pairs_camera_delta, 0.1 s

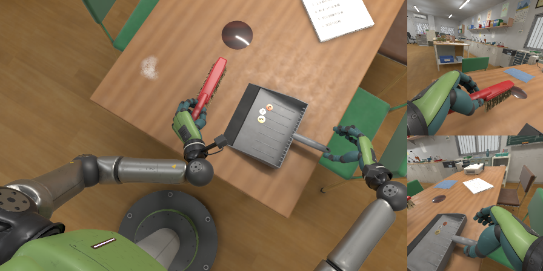R 385 21 931, -59 -15 79, 44 -88 17, 70, tips 15 4 124, 21 89 126, 4 89 125, -12 89 122, -27 89 109. L -16 -84 937, 32 -53 79, 74 66 13, 15, tips 19 -31 124, 21 -63 125, 5 -59 124, -12 -47 116, -21 -34 95. Camera 1798, -1 -20 -98

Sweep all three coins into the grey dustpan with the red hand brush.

done
